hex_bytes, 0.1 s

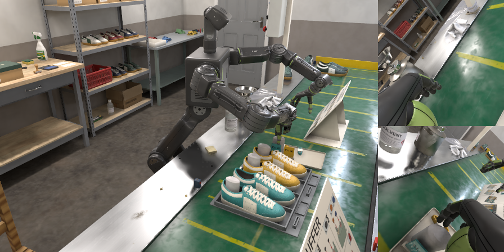R 449 742 1400, 0 100 1, 23 -1 97, 54, tips 15 12 124, 24 81 125, 6 81 125, -10 41 66, -21 39 60. L 657 695 1683, -3 100 -1, 55 1 -83, 94, tips 15 7 124, 21 -101 126, 4 -101 125, -13 -102 121, -28 -99 105. Base. Camera 837, -1 43 90, 100 1 0

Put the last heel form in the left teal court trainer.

800800800800800800708800800800800800800800800800800800800800800800800800800800800800057800800800800800800800800800800800800800800800800800800
